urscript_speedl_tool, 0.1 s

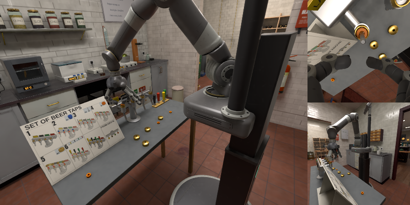R -225 362 801, 0 100 0, 100 0 8, 27, tips 0 -26 158, 30 121 161, 0 24 160, -30 118 163. Base. Camera 1392, -3 42 91, 100 6 0

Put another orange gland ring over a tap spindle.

speedl(in_tool([-0.204, -0.049, 0.082, -0.02, 0.00, -0.08]), a=5)
rq_move(210)
set_thumb([0.000, 0.000, 0.000])
set_index([0.000, 0.001, -0.010])
set_middle([0.000, 0.000, 0.000])
set_ring([0.000, 0.000, 0.000])
set_base([0.000, 0.000, 0.00])
